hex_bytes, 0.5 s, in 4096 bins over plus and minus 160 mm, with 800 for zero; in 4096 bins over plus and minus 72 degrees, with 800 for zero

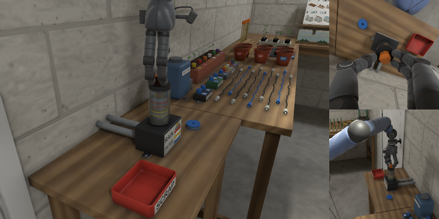R -11 186 614, -1 100 0, -15 0 -99, 37, tips 0 -30 176, 15 29 178, -15 30 178. Camera 398, 1 42 91, 100 -2 0

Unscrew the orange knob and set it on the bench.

81B80F7FF7FD7FDDCFC0C800800800800800800800800800
